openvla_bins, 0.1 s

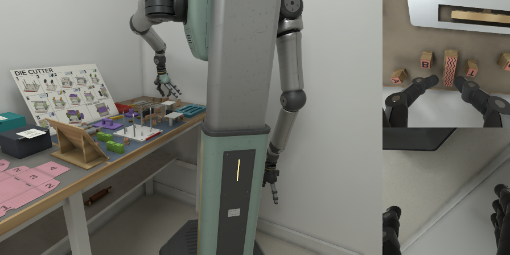R 420 360 1311, 3 94 35, -30 -33 90, 126, tips 0 -75 145, 23 74 147, 0 74 147, -23 74 147. L -171 -219 1586, 10 85 52, -87 -18 45, 21, tips 0 20 145, 23 -102 129, 0 -18 146, -23 -103 129. Base. Camera 1207, 2 -94 -34

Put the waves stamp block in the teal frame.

128 128 128 128 128 128 255 128 128 128 128 128 128 128 128 128 128 128 128 128 129 130 128 128 128 42 128 128 128 128 128 128 128 128 128 128 128 128 128 128 128
